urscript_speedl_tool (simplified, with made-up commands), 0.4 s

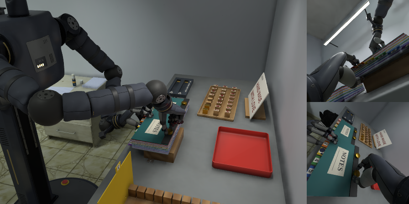R 48 543 851, 0 100 -1, 57 1 82, 9, tips 15 30 124, 15 64 125, 7 44 64, -10 41 57, -21 41 52. L -27 585 992, 94 17 -30, -16 99 4, 34, tips 15 -21 124, 23 -71 125, 7 -71 125, -11 -43 55, -22 -42 51. Base. Camera 1433, -1 45 89, 100 2 0

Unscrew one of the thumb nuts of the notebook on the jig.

right: speedl(in_tool([0.000, -0.001, 0.000, 0.00, 0.01, -0.40]), a=5)
right: rq_move(255)
right: set_thumb([0.000, 0.000, 0.000])
right: set_index([0.000, 0.000, 0.000])
right: set_middle([0.000, 0.001, -0.003])
right: set_ring([-0.001, 0.002, -0.003])
right: set_little([-0.001, 0.002, -0.002])
left: speedl(in_tool([0.000, 0.000, 0.000, 0.00, 0.00, 0.00]), a=5)
left: rq_move(202)
left: set_thumb([0.000, 0.000, 0.000])
left: set_index([0.000, 0.000, 0.000])
left: set_middle([0.000, 0.000, 0.000])
left: set_ring([0.000, 0.000, 0.000])
left: set_little([0.000, 0.000, 0.000])
set_base([0.000, 0.000, 0.000])
